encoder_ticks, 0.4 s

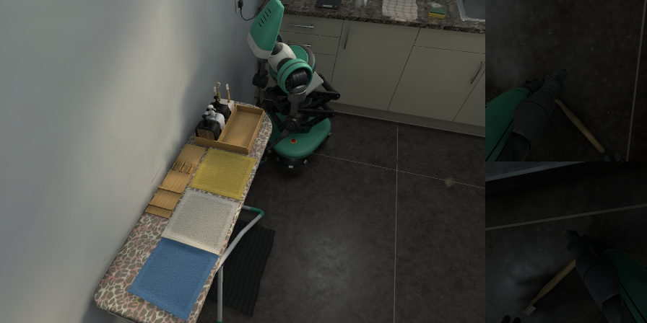R joints 33 5 -39 31 -109 22 -121, 341 -42 96, 1 89 -46, 14 -46 -88, 30, tips 56 104 74, 27 144 97, 4 153 102, -18 145 97, -40 123 85. L joints 30 9 -43 40 63 -19 75, 343 41 106, 8 -88 -47, -12 -47 87, 28, tips 55 -104 75, 26 -140 101, 5 -153 102, -17 -142 102, -40 -123 85. Torso joints 4. Base. Camera 897 1509 1903, -19 -62 -76, -94 35 -5
2422,2108,1607,2401,807,2301,676,30,56,104,74,27,144,97,4,153,102,-18,145,97,-40,123,85,2386,2152,1557,2505,2769,1827,2905,28,55,-104,75,26,-140,101,5,-153,102,-17,-142,102,-40,-123,85,4,0,0,2048

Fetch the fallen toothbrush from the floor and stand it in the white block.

2423,2108,1605,2401,803,2300,680,30,55,104,74,27,143,98,4,153,102,-18,145,97,-40,123,85,2406,2125,1569,2438,2851,1837,2801,28,55,-103,75,27,-144,96,4,-152,103,-18,-145,97,-40,-123,85,4,0,0,2048
